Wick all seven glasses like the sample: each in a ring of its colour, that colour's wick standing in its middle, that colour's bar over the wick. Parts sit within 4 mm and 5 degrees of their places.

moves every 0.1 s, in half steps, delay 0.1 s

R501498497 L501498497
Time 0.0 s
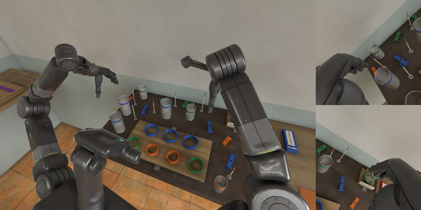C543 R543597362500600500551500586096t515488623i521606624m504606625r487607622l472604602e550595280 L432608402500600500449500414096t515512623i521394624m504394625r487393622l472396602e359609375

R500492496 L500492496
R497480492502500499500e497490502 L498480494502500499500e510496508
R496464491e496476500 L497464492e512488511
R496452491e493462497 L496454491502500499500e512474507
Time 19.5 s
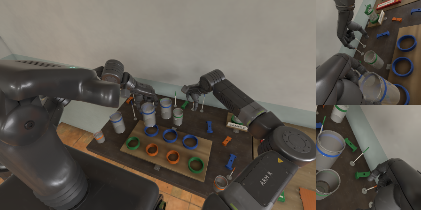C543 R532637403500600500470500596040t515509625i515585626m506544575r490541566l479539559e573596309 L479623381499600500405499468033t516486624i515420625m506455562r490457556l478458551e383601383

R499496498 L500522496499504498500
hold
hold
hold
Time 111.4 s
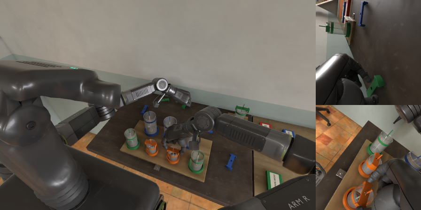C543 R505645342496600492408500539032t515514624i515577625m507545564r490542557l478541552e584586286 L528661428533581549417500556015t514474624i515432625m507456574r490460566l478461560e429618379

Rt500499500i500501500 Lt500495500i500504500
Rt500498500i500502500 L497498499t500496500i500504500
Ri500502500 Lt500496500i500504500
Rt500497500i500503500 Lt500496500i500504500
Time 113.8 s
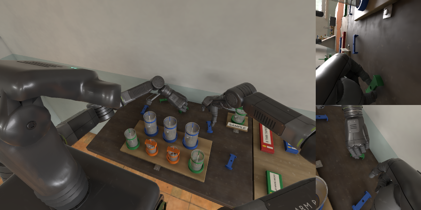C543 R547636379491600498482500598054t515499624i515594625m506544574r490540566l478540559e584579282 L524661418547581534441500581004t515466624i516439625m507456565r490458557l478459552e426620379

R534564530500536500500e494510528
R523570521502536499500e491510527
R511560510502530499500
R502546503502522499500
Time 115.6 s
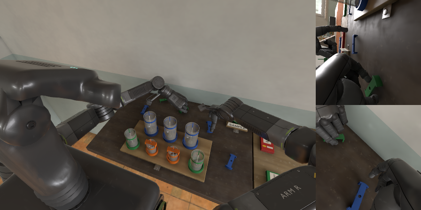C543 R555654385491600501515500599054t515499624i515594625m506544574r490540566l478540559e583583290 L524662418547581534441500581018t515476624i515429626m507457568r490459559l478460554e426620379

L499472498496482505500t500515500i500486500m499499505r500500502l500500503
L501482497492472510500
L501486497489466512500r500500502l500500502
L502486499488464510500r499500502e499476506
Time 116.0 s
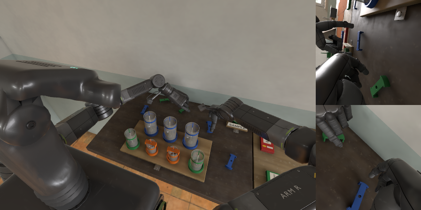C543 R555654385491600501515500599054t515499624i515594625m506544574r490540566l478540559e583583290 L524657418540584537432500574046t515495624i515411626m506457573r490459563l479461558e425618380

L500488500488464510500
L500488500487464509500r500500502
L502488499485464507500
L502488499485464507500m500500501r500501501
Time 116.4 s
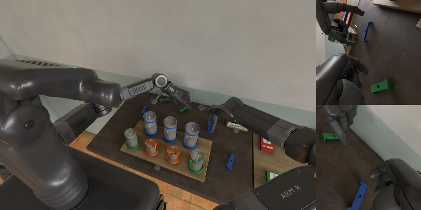C543 R555654385491600501515500599054t515499624i515594625m506544574r490540566l478540559e583583290 L524656418523590537416500554048t515497624i515410626m506457574r490459565l479461560e425614381

L502488499485464507500
L500488500485464507500
L500488500486464504500
L500488500485464503500
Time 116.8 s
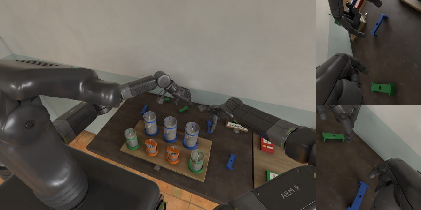C543 R555654385491600501515500599054t515499624i515594625m506544574r490540566l478540559e583583290 L524654418510594531405500530048t515497624i515410626m506457575r490460566l479461560e427610381

L500488500484464501500
L498486501484464501500e508480502
L498488501484464501500
L500490500484464501500
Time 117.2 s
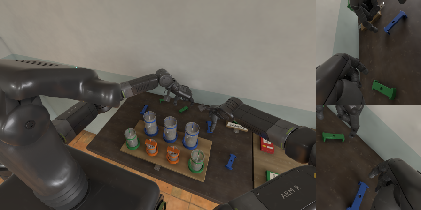C543 R555654385491600501515500599054t515499624i515594625m506544574r490540566l478540559e583583290 L524652418501598522400500505048t515497624i515410626m506457575r490460566l479461560e428607382

L501496502484466498500
L499500503486464497500
L498506504485464495500
L498504501485464495500
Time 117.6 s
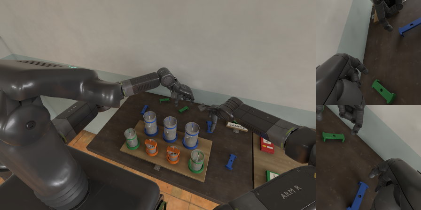C543 R555654385491600501515500599054t515499624i515594625m506544574r490540566l478540559e583583290 L525651418498599510402500479048t515497624i515410626m506457575r490460566l479461560e429606381

L498506501484464494500
L497506499486466493500
L496506500486466493500
L496504500487468491500
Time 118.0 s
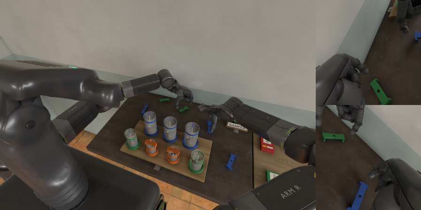C543 R555654385491600501515500599054t515499624i515594625m506544574r490540566l478540559e583583290 L525653418501600499411500455048t515497624i515410626m506457575r490460566l479461560e429607381

L496502500491478494500
hold
hold
hold
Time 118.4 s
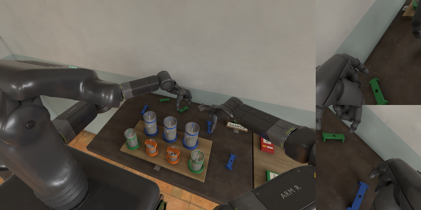C543 R555654385491600501515500599054t515499624i515594625m506544574r490540566l478540559e583583290 L525654418505600493419500441048t515497624i515410626m506457575r490460566l479461560e428608382

hold
hold
L499498498
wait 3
L496510498e503500501
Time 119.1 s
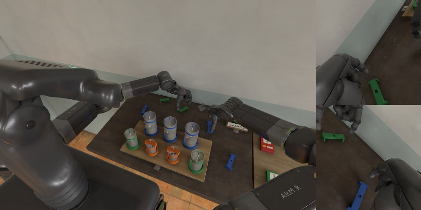C543 R555654385491600501515500599054t515499624i515594625m506544574r490540566l478540559e583583290 L525654418505600493419500441048t515497624i515410626m506457575r490460566l479461560e428608381

L494522499
L496524500
L497522499
L499514498
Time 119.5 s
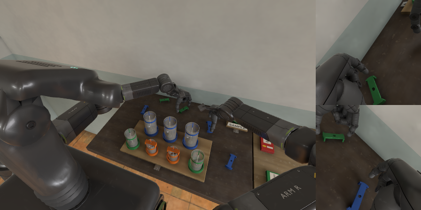C543 R555654385491600501515500599054t515499624i515594625m506544574r490540566l478540559e583583290 L525659418505600493419500441048t515497624i515410626m506457575r490460566l479461560e428609381

L497510499
hold
hold
hold
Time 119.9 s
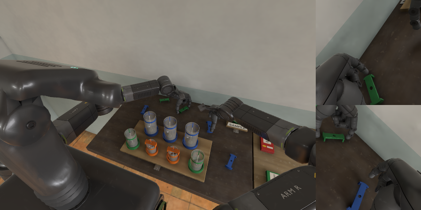C543 R555654385491600501515500599054t515499624i515594625m506544574r490540566l478540559e583583290 L525661418505600493419500441048t515497624i515410626m506457575r490460566l479461560e428610381

L497500499t500497500i500501500
Lt500495500i500504500
Lt500495500
Lt500496500i500504500
Lt500496500i500504500
Lt500496500i500504500
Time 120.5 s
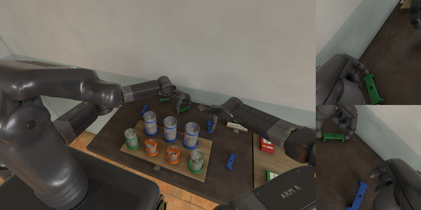C543 R555654385491600501515500599054t515499624i515594625m506544574r490540566l478540559e583583290 L525661418505600493419500441040t515491624i515415626m506457575r490460566l479461560e428611381

Lt500496500i500504500
Lt500499500i500501500
Lt500495500i500505500m500500498r500500498l500500498
Lt500494500i500506500m500500497r500500497
Lt500493500i500507500m500500497r500500497l501500497
L496494498500502500500m500500497r500500497
L496476498500504500500t501493499i501507499m500500497r500500497l501499498
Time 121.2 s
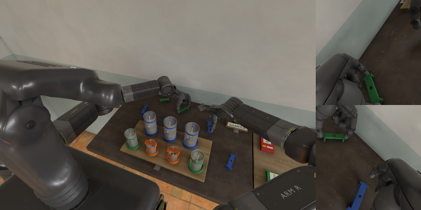C543 R555654385491600501515500599054t515499624i515594625m506544574r490540566l478540559e583583290 L525661418505600493419500441037t515489625i515418626m506457572r490460563l479461557e428611381

L495454496500508500500m500500497r500500497l500500498
L487426487500516500500m500500497l500500498
L474406479500524500500m500500497r500499498l500500498
L458400465500528500500e453456516
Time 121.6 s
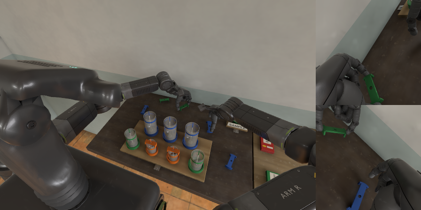C543 R555654385491600501515500599054t515499624i515594625m506544574r490540566l478540559e583583290 L524653417504600492415499447036t515489624i515418625m506457568r490460560l479460555e427607382

L445408455500530500500t500493500m500499498r500499499l500499498
L434422445500530500500
L427434438500530500500r500499499
L422444434498530501500
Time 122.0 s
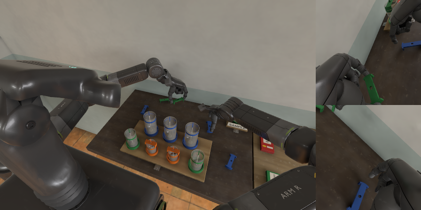C543 R555654385491600501515500599054t515499624i515594625m506544574r490540566l478540559e583583290 L514634409503600493406500465037t515489624i515418625m506456565r490459558l478459552e414600385

L420452431498532501500e427490502
L418458429498532501500e425490498
L416462428498530501500e427492494
L415466427498530501500e428496492
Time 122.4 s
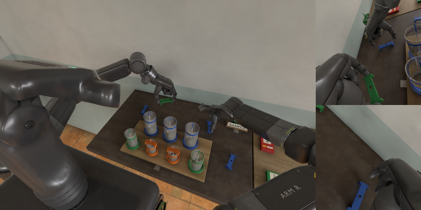C543 R555654385491600501515500599054t515499624i515594625m506544574r490540566l478540559e583583290 L497624395501600493401500487037t515489624i515418625m506456565r490458558l478459552e398597386

L415466427497530499500
L415466427498530501500
L415466427498530501500
L414474425498530501500
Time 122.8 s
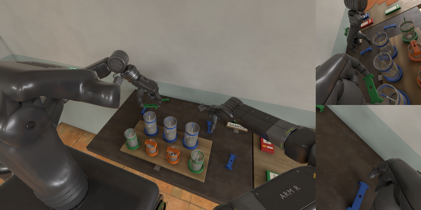C543 R554654385491600501515500599054t515499624i515594625m506544574r490540566l478540559e583583290 L480617380500600493400500508037t515489624i515418625m506456565r490458558l478459552e384597384

L416488425498530501500
L427514435497528502500e442510476
L440536448497526502500
L463546469498520501500
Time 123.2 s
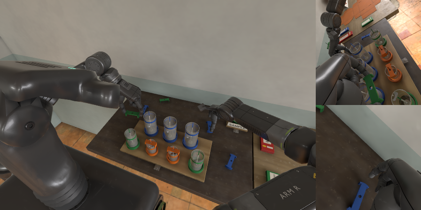C543 R554654385491600501515500599054t515499624i515594625m506544574r490540566l478540559e583583290 L463615365498600493404500529037t515489624i515418625m506456565r490458558l478459552e371597379

L483544485498514501500
L497526495
L501508497500502500500
hold
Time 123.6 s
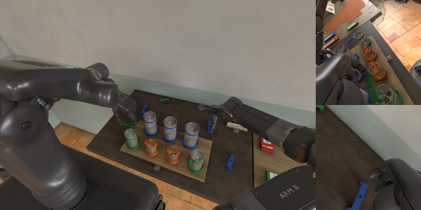C543 R554654385491600501515500599054t515499624i515594625m506544574r490540566l478540559e583583290 L458623361496600492408500539037t515489624i515418625m506456565r490458558l478459552e366602377

hold
R498510497500502500500 L497512499
R499522498 L496526500
R499528498 L494532499
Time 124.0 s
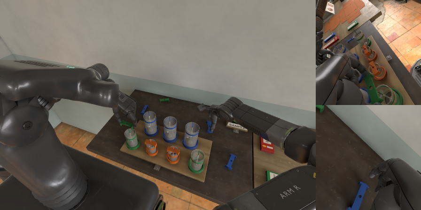C543 R554655385491600501516500599054t515499624i515594625m506544574r490540566l478540559e583583290 L458624361497600493408500539037t515489624i515418625m506456565r490458558l478459552e366602376

R499522498 L496530498
R499516498 L499528498
R499510498 L501526497
L502524499
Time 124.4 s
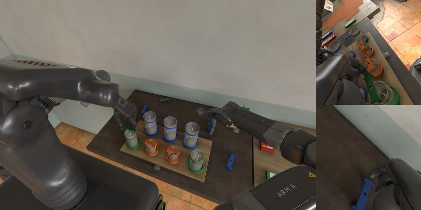C543 R554660385491600501516500599054t515499624i515594625m506544574r490540566l478540559e583586291 L458631362497600492408500539037t515489624i515418625m506456565r490458558l478459552e364605375

L502524499
R499498498 L499522498
L499518498
L499512498
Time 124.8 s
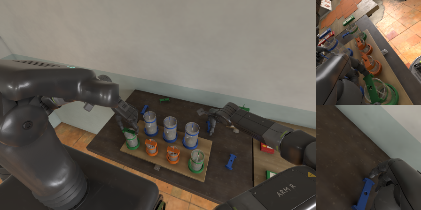C543 R554661385491600501516500599054t515499624i515594625m506544574r490540566l478540559e583586291 L458636362497600492408500539037t515489624i515418625m506456565r490458558l478459552e364608375

L499506498
L499502498
hold
hold
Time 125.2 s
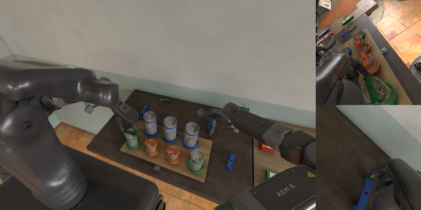C543 R554661385491600501516500599054t515499624i515594625m506544574r490540566l478540559e583586291 L458638362497600492408500539037t515489624i515418625m506456565r490458558l478459552e364609374

hold
Rt500505500i500494500 Lt501496500i500503500
R500500500 Lt501500500i500501500
Rt500505500i500494500 Lt500501500i500499500
Rt500505500i500494500 Lt499502500i500498500
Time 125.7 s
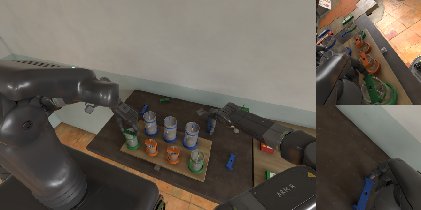C543 R554661385491600501516500599048t515503624i516589625m506544574r490540566l478540559e583586291 L458638362497600492408500539038t515489624i515417625m506456565r490458558l478459552e364609374

Rt500505500i500494500 Lt499502500i500498500
Rt500501500i500499500 Lt500503500i500497500
Rt500505500i500495500r500500499 Lt500506500i500495500m500501503r500500502l500501502
Rt500508500i500492500m500500497r500500497l500500498 L499494498t500505500m500500506l500501504
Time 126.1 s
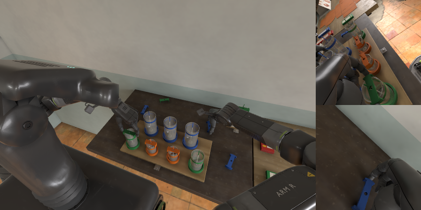C543 R554661385491600501516500599044t515505624i515586625m506544574r490540566l478540559e583587291 L458638362497600492408500539042t515492624i515415625m506456565r490458558l478459552e364609374

Rl501500497 L499480498500498500500t500503500m500500506r500501506l500501503
R499494498t500509500i500492500m500500497r500500497 L500460500m500500505
R499478498500494500500m500500497r500500497l501501498 L503434505503494498500m500500503r500501505l501500502
R498460497500486500500m500500497r500500497l500500498 L506414513506490498500m500500502r500500502e513456513
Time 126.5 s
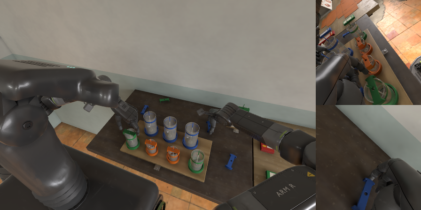C543 R554661385491600501516500599043t515506624i515585625m506544571r490540563l479540556e583587291 L458635362497600493407500538048t515496624i515411625m506456572r490459563l478460556e364607375

R498444497500476500500m500500497r500500497l500500498 L515414531506486498500r500500502
R497438495500468500500 L526428552506486498500l500500502
R495434496500464500500i501492500m500500497r500501498l500501498e501480490 L537456572508486497500m500500501
R494434494500462500500 L543482584508486497500
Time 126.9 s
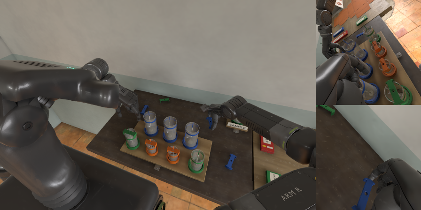C543 R554651385491600500500500600043t515506624i515585625m506544567r490540559l479540554e583583289 L461618368499600496405500530048t515496624i515411625m506456574r490459566l479460558e368599378

R490434492500462500500 L543508589508486497500l500500501
R487436487500464500500m500501499r499501499 L543526589508486497500
R480436484500464500500 L544536586509486499500
R478438481500464500500 L541542583509486499500
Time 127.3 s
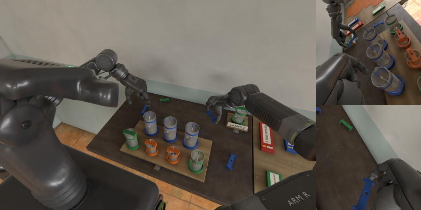C543 R552638383492600497474500597043t515506624i515585625m506544565r490541558l478541553e584581287 L471618387500600501402500520048t515496624i515411625m506456574r490459566l478461559e377599381

R473442477500462500500 L540546581509486499500e538512511
R469446475500462500500e497488502 L540550581509486499500e537514509
R464452471500462500500 L540552581511486498500e541516509
R459456467500464500500 L540552581511486498500
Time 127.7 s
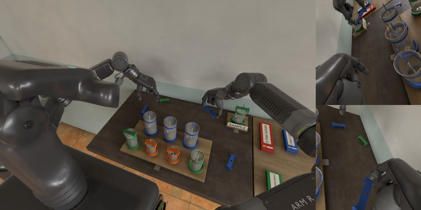C543 R547626379493600496449500586043t515506624i515585625m506545564r490541558l478541553e583580286 L480628405500600506401499510048t515496624i515411625m506456574r490459566l478461559e386602384

R456466462498464501500 L539552579509486499500
R453472461498464501500 L539552579509486499500
R452476459500464500500 L539552579509486499500
R452476459500464500500 L538552578509486499500
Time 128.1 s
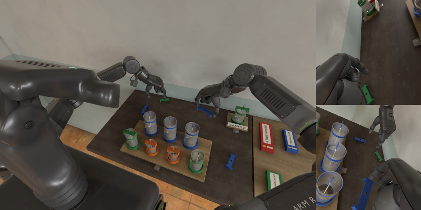C543 R539619372494600494428500570043t515506624i515585625m506545564r490541558l478541553e583578286 L488638422500599512400500500048t515496624i515411625m506456574r490459566l478461559e397605385

R452478459500464500500 L537552572509486499500
R452482462498464501500e495494510 L531548563509488499500
R461496468498468501500e494496513 L521544544507492500500e544508495
R473510480500476500500 L510536522507494500500
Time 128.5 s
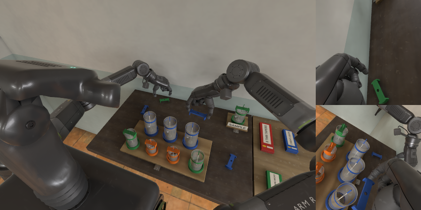C543 R529615364496600493413500549043t515506624i515585625m506545564r490541558l478541553e583578287 L496649437498599516400500490048t515496624i515411625m506456574r490459566l478461559e410608385

R486510490500488500500 L503518508
R494504494 L500510500
hold
hold
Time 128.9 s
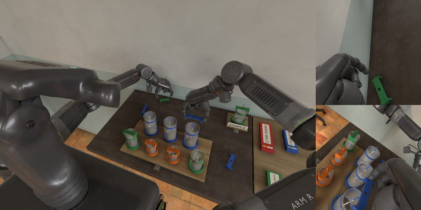C543 R526617361497600492408500539043t515506624i515585625m506545564r490541558l478541553e582578289 L498654441498598519401500488048t515496624i515411625m506456574r490459566l478461559e413610384

R500512500 L499510498
R500524500 L497522499
R499532498 L498526497
R499530498 L499520498
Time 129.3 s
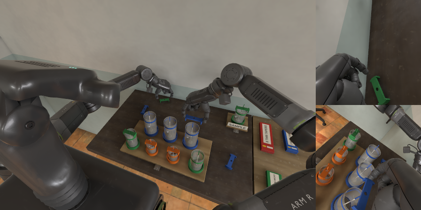C543 R526619361497600492408500539043t515506624i515585625m506545564r490541558l478541553e583580289 L498657441498598519401500488048t515496624i515411625m506456574r490459566l478461559e413611384

R499528498 L499514498
R499526498 L497510499
R497524499
R496524498
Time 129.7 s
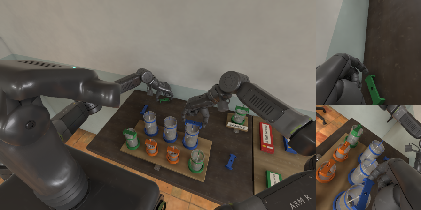C543 R526626361497600492408500539043t515506624i515585625m506545564r490541558l478541553e583582288 L498660441498598519401500488048t515496624i515411625m506456574r490459566l478461559e413613384

R496522498e499502503
R497518499
R497510499
R499506498
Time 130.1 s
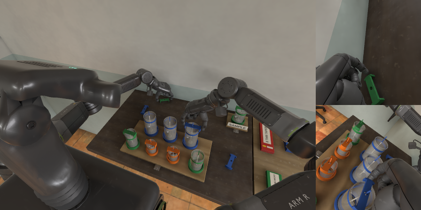C543 R526631361497600492408500539043t515506624i515585625m506545564r490541558l478541553e583584289 L498661441498598519401500488048t515496624i515411625m506456574r490459566l478461559e413613384

R499502498
hold
hold
Rt501504500i500496500 L498500497t500495500i500506500
Rt500501500i500500501
